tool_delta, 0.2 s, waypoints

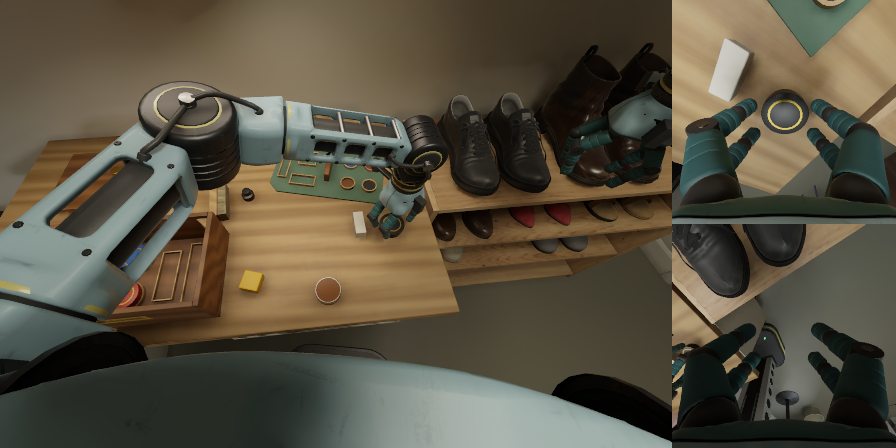R 450 352 319, 0 100 0, 92 0 -40, 57, tips 19 -37 130, 19 36 131, -19 36 131, -19 -36 131. L 128 508 304, 0 100 0, 80 0 60, 55, tips 19 36 131, 19 -36 131, -19 -36 131, -19 35 131. Base. Camera 1347, 0 87 50, 100 0 0

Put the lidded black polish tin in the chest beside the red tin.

R500500500500500500500t500499500i500500500m500500500r500499500 L499500512500500500501t500501500i500500500m500500500r500500500
